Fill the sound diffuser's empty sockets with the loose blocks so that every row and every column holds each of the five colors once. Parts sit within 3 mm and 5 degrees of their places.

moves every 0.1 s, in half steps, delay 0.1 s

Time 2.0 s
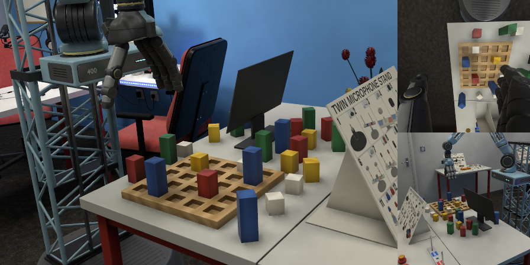C519 R462558502500600500568500573152t500408676i530590678m500590678r470590678e408416574

hold
Ri500503499r500503499
Ri500513494r500513494
Ri500520490r500520490
Ri500528482r500528482
Ri500522485r500522485
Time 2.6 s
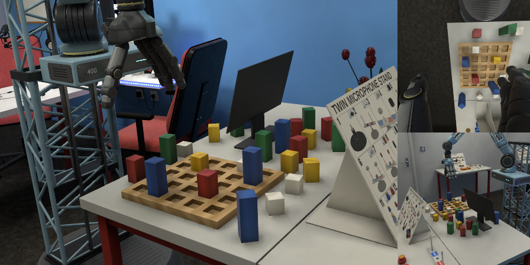C519 R462558502500600500568500573152t500408676i530605671m500590678r470605671e408416574

Ri500515489r500515489
Ri500507494r500507494
hold
Ri500501499r500501499
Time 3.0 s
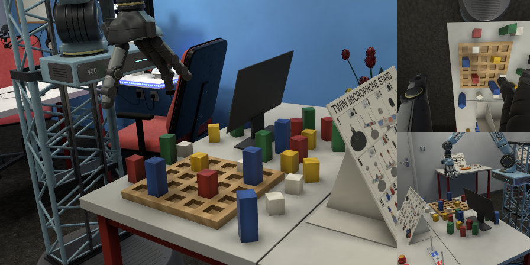C519 R462559502500600500568500573152t500407676i530623659m500590678r470623659e408416574

R502496506t500504500m500497500
R505490511500498500500t500507500m500493500
R510490526500494500500t500510500m500490500
R517498543500492500500t500511500m500490500
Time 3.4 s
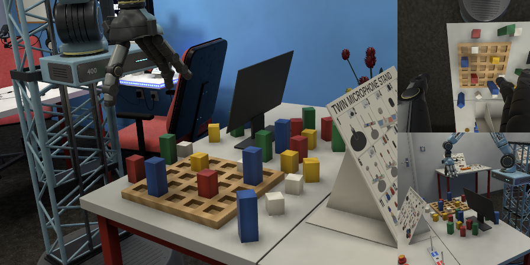C519 R463557503500600500568500574149t500412676i530623659m500585679r470623659e408416575

R524506558500490500500t500510499m500490499
R526514565500488500500t500508499m500489499
R527518569500488500500t500506499m500489499
R530520570500488500500t500506500m500490500
